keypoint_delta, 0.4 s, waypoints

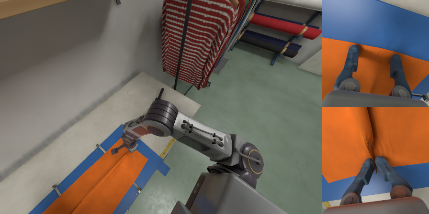R -178 678 111, -16 97 -21, -78 0 62, 2. L -474 678 -274, -5 100 -6, -78 0 62, 56. Base. Head -52 59. Camera 1559, 0 86 51, 100 0 0

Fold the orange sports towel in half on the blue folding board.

R501502500496500502503500496 L504491498497500502504500497 B500500500
